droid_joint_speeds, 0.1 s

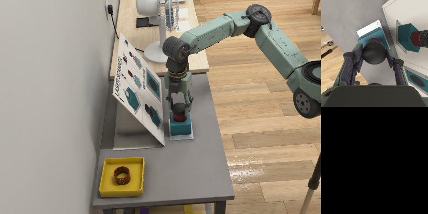R joints 53 112 -81 106 -67 92 154, 684 31 116, 0 0 -100, 99 -15 0, 55. Torso joints 577. Base. Camera 438 976 954, 24 -72 -65, -96 -26 -7

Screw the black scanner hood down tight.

[0.00, -0.01, 0.01, 0.00, -0.01, 0.01, -0.12, 0.61, 0.000, 0.000, 0.000, 0.00]
